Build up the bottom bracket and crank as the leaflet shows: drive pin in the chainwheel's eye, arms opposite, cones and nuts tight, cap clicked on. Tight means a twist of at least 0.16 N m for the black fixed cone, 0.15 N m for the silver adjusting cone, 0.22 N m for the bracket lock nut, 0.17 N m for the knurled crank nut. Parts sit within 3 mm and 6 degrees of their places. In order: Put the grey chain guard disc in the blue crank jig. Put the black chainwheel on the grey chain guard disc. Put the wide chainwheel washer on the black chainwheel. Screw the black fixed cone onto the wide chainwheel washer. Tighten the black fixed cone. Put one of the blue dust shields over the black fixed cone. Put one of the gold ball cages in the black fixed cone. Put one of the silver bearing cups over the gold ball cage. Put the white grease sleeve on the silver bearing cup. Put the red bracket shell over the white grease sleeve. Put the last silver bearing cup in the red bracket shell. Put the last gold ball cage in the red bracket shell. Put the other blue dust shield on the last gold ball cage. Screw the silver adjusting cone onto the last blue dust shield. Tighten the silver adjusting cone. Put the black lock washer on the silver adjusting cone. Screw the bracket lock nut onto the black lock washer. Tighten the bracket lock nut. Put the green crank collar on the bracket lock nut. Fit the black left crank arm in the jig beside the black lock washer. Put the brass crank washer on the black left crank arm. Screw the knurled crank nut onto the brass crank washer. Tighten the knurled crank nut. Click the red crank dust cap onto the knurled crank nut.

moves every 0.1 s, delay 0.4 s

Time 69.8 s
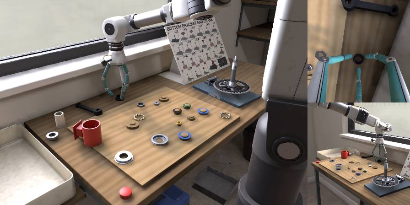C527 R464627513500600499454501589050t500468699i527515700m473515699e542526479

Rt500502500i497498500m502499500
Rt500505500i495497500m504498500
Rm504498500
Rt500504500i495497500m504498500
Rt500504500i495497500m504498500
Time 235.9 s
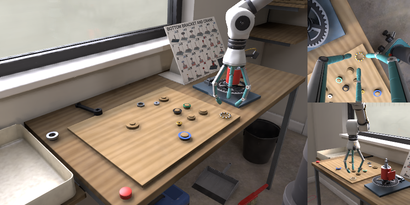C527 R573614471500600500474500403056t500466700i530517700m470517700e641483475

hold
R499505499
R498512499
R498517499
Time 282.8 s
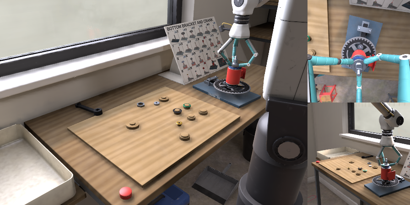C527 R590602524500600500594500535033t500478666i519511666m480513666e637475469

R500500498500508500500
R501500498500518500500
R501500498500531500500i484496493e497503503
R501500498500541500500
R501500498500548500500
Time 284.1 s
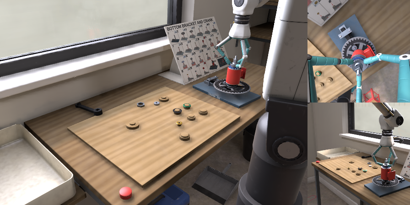C527 R590602524500600500592500460033t500478666i519511666m480513666e636473470

R500500497500508500500i484497493m516489491
R500500497500518500500
R500500497500531500500
R500500497500542500500e494502505
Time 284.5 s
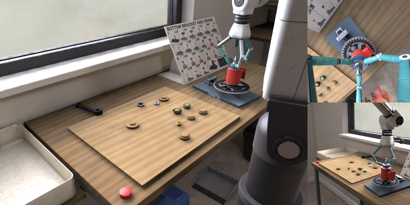C527 R590602524500600500585500447033t500478666i519511666m480513666e636472470

R499500497499549500500
R499500498500550500500
R499499498500544500500
R499498497500535500500
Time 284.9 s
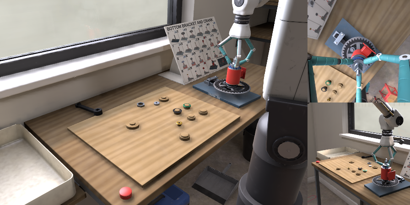C527 R590602524500600500571500430033t500478667i519511666m480512666e635472470

R499498498500522500500
hold
hold
hold
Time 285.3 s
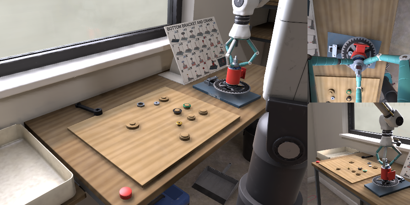C527 R591602524500600500525500403033t500477667i519511666m479512666e634470471

hold
R499499498500506500500
R499499498500516500500e498505503
R499499498500533500500
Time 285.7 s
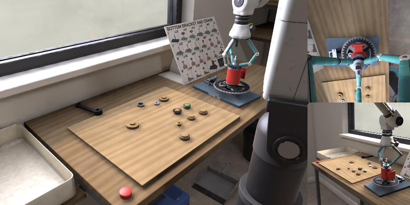C527 R591602524500600500511500401033t500477667i519511666m479512666e633469471

R499499498500549500500
R499499498500560500500e491498506
R498499498500565500500
R498499499500567500500e491499506
R499499499500568500500
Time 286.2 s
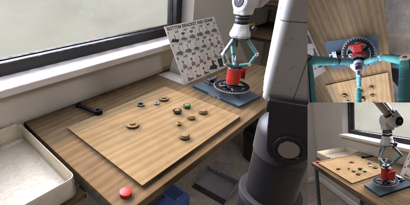C527 R591602524500600500496500400033t500477667i519511666m479512666e633469471

R499499499500568500500
R499499499500567500500e490498506
R499499499500567500500t500509495m516491491
R499499500500567500500
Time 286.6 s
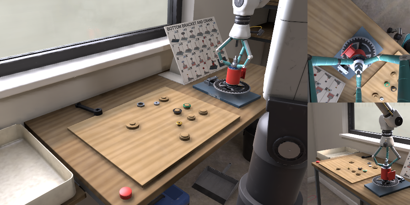C527 R591602524500600500432500426033t500477667i519511666m479512666e630466472

R500499500499567500500
R500499500499564500500e489498506
R500499500500546500500
R500499500500526500500
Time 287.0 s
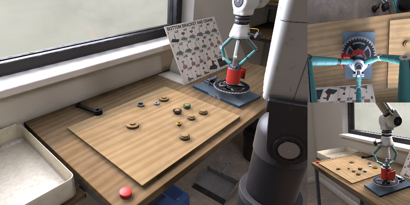C527 R590603524500600500400500494033t500477667i519511666m479512666e628464474

hold
hold
hold
hold
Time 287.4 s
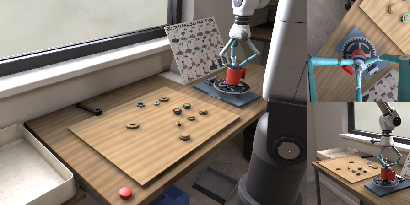C527 R590603524500600500420500560033t500478666i519512666m479512666e624461475

R501499500500498499500t500505498i492498497m509495496
R501499500500496499500t500499500i499500500m501500500
R501500500500489499500i501500500m499500500
R501500500500480500500t500499500i501501500m498501500
R500500499500462500500t500498500i502501500m498501500
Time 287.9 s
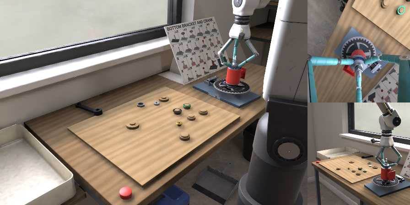C527 R590603524499600500426500567033t500477666i519511666m479512666e623461475

R500499499500447500500t500498500i502501500m498502500e510514499
R500499498500435500500t500497500i503502500m498501500
R500498498500431500500i502501500
R500498498500430500500e511516498
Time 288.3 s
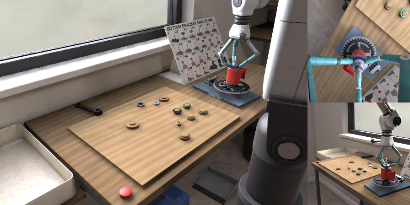C527 R590603524500600500420500560037t500475667i520512666m478513667e624461475

R500498498500430499500t500499500i501500500
R499499499500430500500i502501500m499501500
R499499498500430500500i502501501m499501501
R499499499500429500500t500499501e507514499
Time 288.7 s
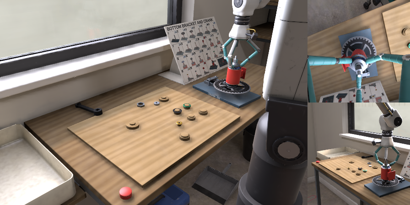C527 R590603524500600500400500498043t500472667i523514667m476514667e627464474

R499498499501429500500
R500498499501429500500
R500498498501430500500e506512499
R500499498500430499500
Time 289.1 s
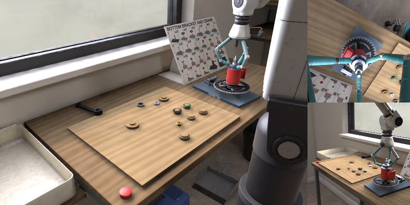C527 R590603524500600500432499427045t500471667i525515667m475515667e630467473

R500499498500430500500e506514499
R499499499500430500500
R500498499500430500500
R500498499501429500500e505513499
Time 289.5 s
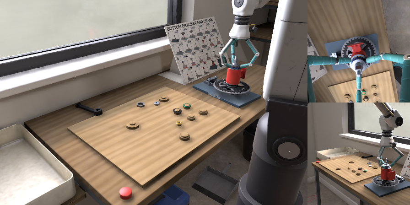C527 R590603524500600500506500400047t500470668i526515668m475515668e633470471

R500498499500429500500
R499499499500429500500
R500499498500430500500
R499499498500430500500e503512500
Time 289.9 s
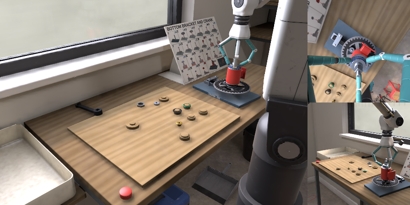C527 R590603524500600500575500434047t500470668i526515668m475515668e635472471

R499498498500430500500
R499498499500429500500
R500499499500429500500
R499499499500429500500e502510500
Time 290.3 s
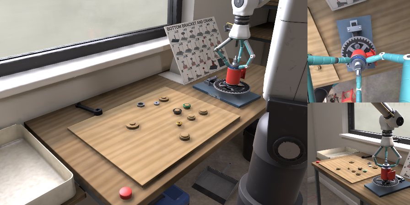C527 R590603524500600500600500509047t500470668i526515668m475515668e637475470

R499499498500430500500
R499499498500430500500
R500499498500433500500
R499498499500452500500e500507501
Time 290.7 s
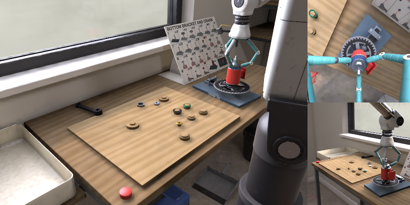C527 R590603524500600500562500578047t500470668i526515668m475515668e638477469

R499498499500473500500
hold
hold
hold
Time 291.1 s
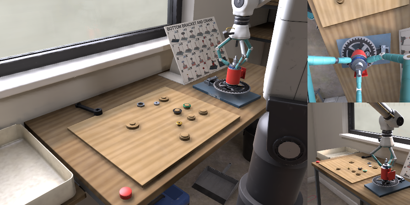C527 R590603524500600500488500599047t500470668i526515668m475515668e639479468

hold
hold
hold
R499499498
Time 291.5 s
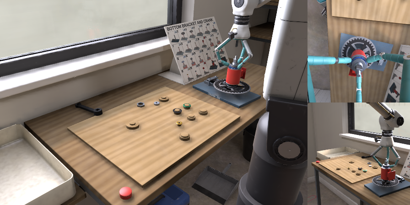C527 R590603524500600500465500594047t500470668i526515668m475515668e640480468

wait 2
R499499499500501500500t500505500i496497500m504497500
hold
R499499499500502500500t500505500i496497500m504497500
R499498498500504500500t500505500i496498500m501500500
R499498498500511500500t500501500i495498500
R499498498500520500500i499500500
R499499499500537500500t500505497i495497497m507495497e497502503
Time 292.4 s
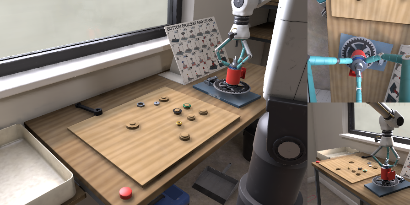C527 R590603524500600500466500594039t500474668i523513668m477513668e640480468

R499499499500553500500t500510494i490494494m512492494
R499499499500564500500t500511495i489494494m512492494
R499498499500568500500t500510495i488494494
R499498499500570500500t500511495i487493494m513492494e495499504
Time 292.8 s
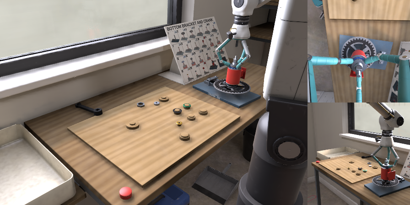C527 R590603524500600500476500597036t500476668i520512668m477514668e640479468

R499498499500570500500t500512494i486492492m514491492
R500498499500571500500i485492492m515491492
R500498498500571500500
R500498498500571500500t500512494e493497505
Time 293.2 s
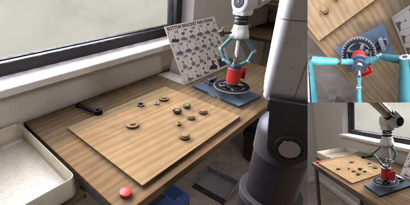C527 R590603524500600500530500595033t500478667i520511667m479512667e639478469

R499497498500570500500
R500497498500570500500
R500497498500570500500e493498505
R499498498500571500500
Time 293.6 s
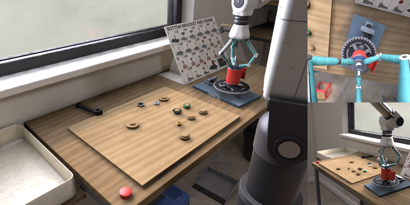C527 R590603524500600500593500536032t500478666i519511667m480512667e637476469

R499498498500571500500
R500497498500571500500e493498505
R499497498500570500500
R499497497500570500500
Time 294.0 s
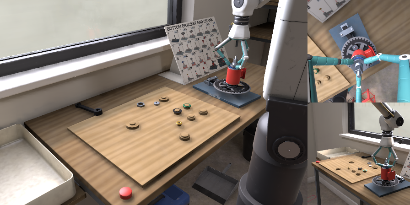C527 R590603524500600500591500458032t500478666i520511667m480512667e636473470

R499497497500570500500
R499497497500571500500e491497506
R499498498500571500500
R499497497500571500500
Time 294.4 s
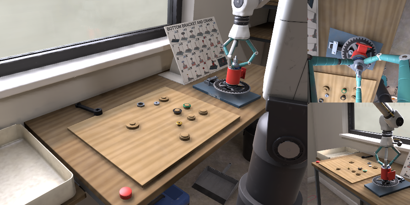C527 R590603524500600500532500405032t500478666i520511667m480512667e634471471

R499497498500570500500e490497506
R498497498500570500500
R498497498500570500500
R498497498500571500500e490498506
